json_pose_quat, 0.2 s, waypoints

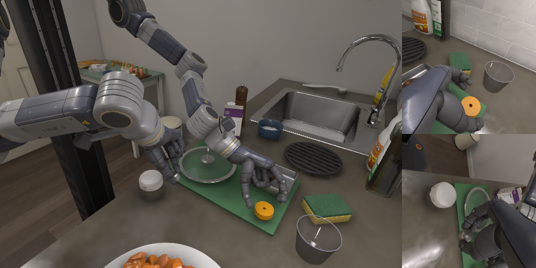R 532 -92 113, 40 11 -91, -61 77 -18, 19, tips 16 28 124, 24 62 126, 6 62 125, -10 43 56, -22 42 51. L 725 9 63, 53 -48 -70, -67 -74 0, 65, tips 15 -7 125, 24 -87 125, 6 -86 125, -10 -40 66, -21 -39 59. Base. Camera 806 -384 461, -48 71 -52, 82 57 2
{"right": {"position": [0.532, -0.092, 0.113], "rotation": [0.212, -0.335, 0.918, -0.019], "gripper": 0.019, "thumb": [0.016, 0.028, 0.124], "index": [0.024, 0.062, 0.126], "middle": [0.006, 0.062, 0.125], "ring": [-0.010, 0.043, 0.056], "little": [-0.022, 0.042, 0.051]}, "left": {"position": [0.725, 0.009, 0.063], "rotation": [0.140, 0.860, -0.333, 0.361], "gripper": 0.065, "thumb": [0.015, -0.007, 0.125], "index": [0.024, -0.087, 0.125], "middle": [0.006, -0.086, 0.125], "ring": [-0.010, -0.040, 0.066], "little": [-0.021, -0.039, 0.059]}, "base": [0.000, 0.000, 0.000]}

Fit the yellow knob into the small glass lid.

{"right": {"gripper": 0.004, "thumb": [0.016, 0.039, 0.121], "index": [0.024, 0.060, 0.125], "middle": [0.006, 0.054, 0.121], "little": [-0.021, 0.042, 0.051]}, "left": {"position": [0.725, 0.007, 0.062], "rotation": [0.140, 0.859, -0.331, 0.364], "thumb": [0.015, -0.006, 0.125], "index": [0.024, -0.087, 0.126]}}
